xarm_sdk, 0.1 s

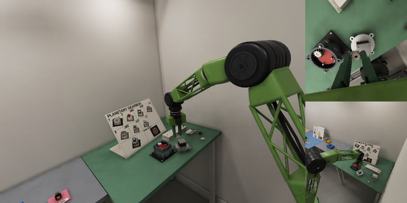R 807 35 91, 0 0 -100, -13 -99 0, 25. Camera 107 463 548, 89 -37 -26, -41 -91 -11
arm.set_servo_cartesian([807.0, 35.4, 90.8, 179.8, 0.2, -7.2])
arm.set_gripper_position(205)

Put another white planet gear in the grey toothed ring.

arm.set_servo_cartesian([814.6, 86.9, 91.8, 180.1, 0.1, -6.5])
arm.set_gripper_position(2)
